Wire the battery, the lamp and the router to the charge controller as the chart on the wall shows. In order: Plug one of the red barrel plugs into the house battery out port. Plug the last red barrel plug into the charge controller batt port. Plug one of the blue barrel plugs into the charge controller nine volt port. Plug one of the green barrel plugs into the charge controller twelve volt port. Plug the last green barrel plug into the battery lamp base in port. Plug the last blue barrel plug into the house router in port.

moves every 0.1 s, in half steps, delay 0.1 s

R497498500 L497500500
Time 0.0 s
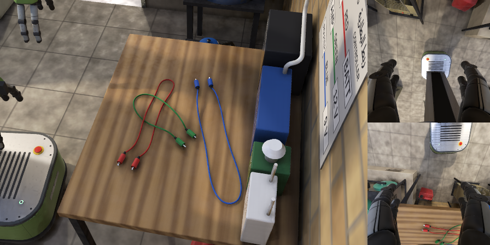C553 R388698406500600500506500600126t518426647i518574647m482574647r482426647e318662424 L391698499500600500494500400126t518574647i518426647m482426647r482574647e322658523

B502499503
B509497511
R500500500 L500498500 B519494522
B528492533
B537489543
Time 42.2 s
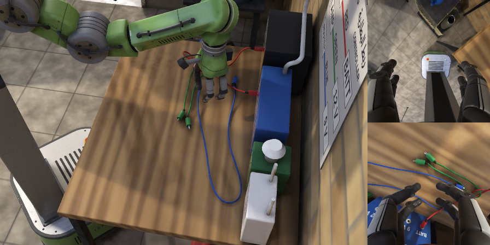C553 R518710441495600498459500591030t518477647i518523646m482523646r482477647e446663442 L438698547500600500556500417126t518574647i518426647m482426647r482574647e368659524

R565500567501416498500
R558508562501424498500
R547514553501434498500
R531522539501448498500
R519526525501462498500
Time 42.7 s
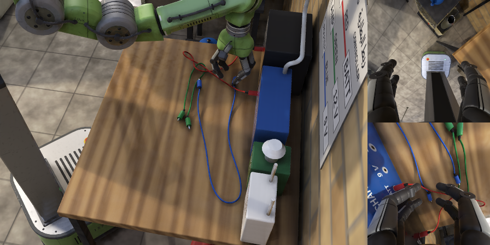C553 R534711457497600495409499542030t518477647i518523646m482523646r482477647e461657448 L438698547500600500556500417126t518574647i518426647m482426647r482574647e368659524

R509522514502480497500
R502516507
R499508502500500497500
hold
hold
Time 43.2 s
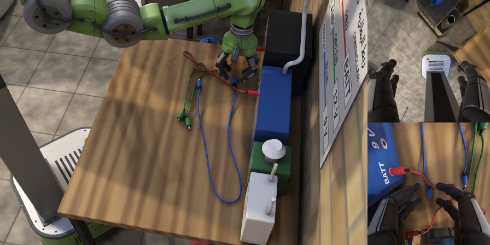C553 R537716462498600495403500525030t518477647i518523646m482523646r482477647e463658449 L438698547500600500556500417126t518574647i518426647m482426647r482574647e368658524

R498510499500496500500t500503500i500498500m500498500r500503500
R498520499500492500500t500505500i500496500m500496500r500505500
R497530498498490499500
R496532499498490499500t500504499i500495499m500495499r500505499
R496534499498490499500t500510496i500486495m500486495r500514495
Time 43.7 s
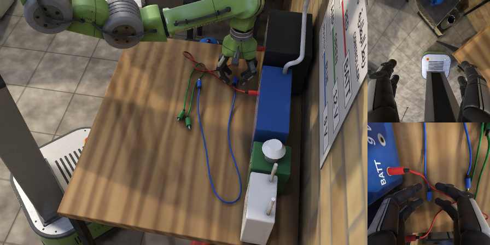C553 R538720461499600494402500521023t518481647i518520646m482520646r482481647e462659450 L438698547500600500556500417126t518574647i518426647m482426647r482574647e368658524

R500530500500490500500t500499500i500499500m500499500r500500501
R500526500500492500500t500498501r500497501
R498518499t500495502
R497512500
R497508500
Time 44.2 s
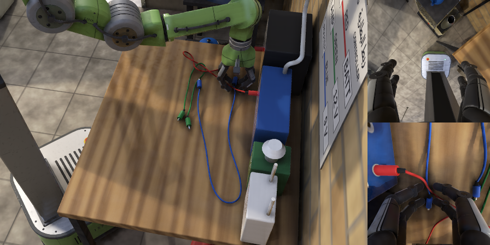C553 R538728461499600494401500514018t518483646i518517646m482517646r482483646e463661450 L438698547500600500556500417126t518574647i518426647m482426647r482574647e368659524

Rm500501501
hold
Rr500499501
Rt500505500i500496501m500497501r500503501
hold
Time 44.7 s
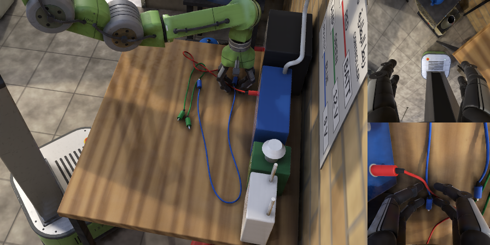C553 R538728461500600494401500514020t518482646i518518646m482517646r482483646e463662450 L438698547500600500556500417126t518574647i518426647m482426647r482574647e368659524

Ri500496500m500496500r500504500
Ri500496499m500496499r500504499
Rt500509496i500486494m500486494r500514494
Rt500516493i500477489m500477489r500523489
Rt500518491i500475486m500473486r500527486
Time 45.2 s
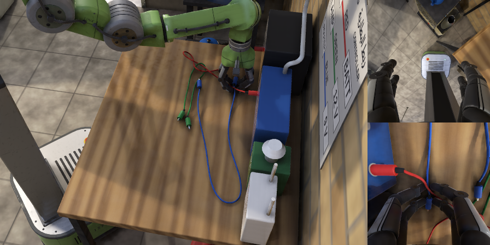C553 R538729461499600494401500514001t518491645i518508644m482513645r482488645e463662450 L438698547500600500556500417126t518574647i518426647m482426647r482574647e368659524

Rt500513494i500481490m500476489r500523489
hold
R497502498i500483491m500478490r500521490
R497500498t500511495i500484492m500479491r500520491
R497496498m500480491r500519491
R497490500i500485493r500519492
R498482506t500510496i500486493m500481492r500518492
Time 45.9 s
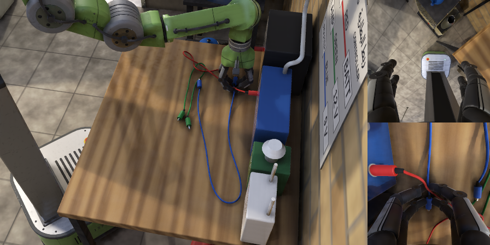C553 R538728461499600494401500514000t519492645i518507644m482512645r482488645e462662450 L438698547500600500556500417126t518574647i518426647m482426647r482574647e368659524

R500480517t500509496i500486494
R501484531i500487494m500483493r500517493
R503486542t500508497i500488495m500484494r500515494
R504486548t500504499i500494498m500490497r500509497
R503478542
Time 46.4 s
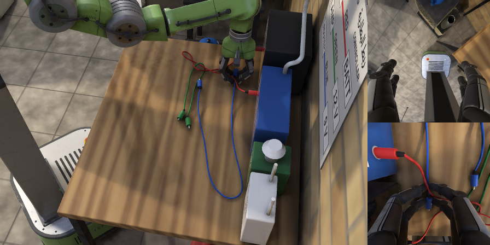C553 R538725468499600494401500514000t519491645i518508645m482513646r482488646e464660452 L438698547500600500556500417126t518574647i518426647m482426647r482574647e368658524

R501472528i500495498m500491496r500508497
R501472516t500502499i500497499m500492497r500507498
R498478509t500501500i500498500m500494498r500505499
R498486503i500499500m500495499r500504499
Rt500501500i500501500m500496499r500504499
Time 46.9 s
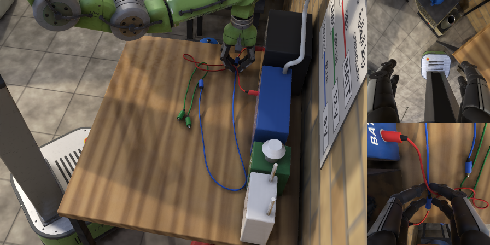C553 R539719474499600494401500514002t519491646i518508645m482513647r482487647e466658455 L438698547500600500556500417126t518574647i518426647m482426647r482574647e368658524

Rr500503499
Rt500501500i500501500m500496499
Rt500499500i500501501m500497499r500502500
R496492495500506500500
R492480487500516500500
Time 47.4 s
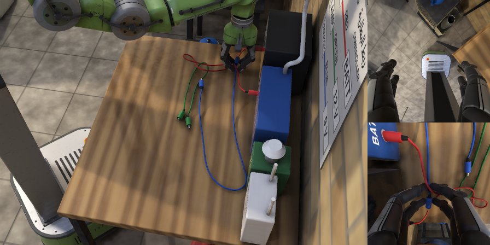C553 R539719474499600494401500514004t519490646i518510646m482514647r482487647e466657455 L438698547500600500556500417126t518574647i518426647m482426647r482574647e368658524

R488466473500530500500t500498500i500502500m500498499r500501499
R482456461500544500500
R467456450500554500500r500502499
R450466444500562500500m500497499
R440478437500568500500t500504500i500496500m500499499r500501499
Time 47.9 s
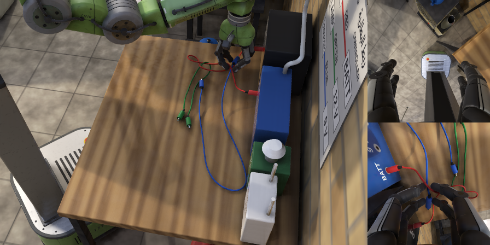C553 R534710465498600495412501547008t518488646i518512646m482514647r482486647e462657451 L438698547500600500556500417126t518574647i518426647m482426647r482574647e368658524

R446490429500570500500
R461496423500570500500t500501500m500499500r500501500
R476500419502570501500t501503498i500496500m500499500r500501500
R495500421502570501500i500496500m500499500r500501500
R516500426499570502500i500495501
